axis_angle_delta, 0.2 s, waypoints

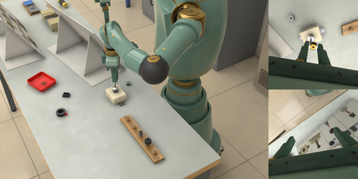R 361 -177 189, 0 0 -100, 0 100 0, 110. L 369 220 121, 0 0 -100, 22 98 0, 25. Base. Camera 450 1377 1032, -10 -75 -65, -99 16 -3

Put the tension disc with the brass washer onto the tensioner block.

right position: 0.0 0.0 0.0
left position: 0.1 -0.8 -1.2; rotation: -0.90 -0.44 -0.03 0.4; gripper: 1.4
base: 0.0 0.0 0.0
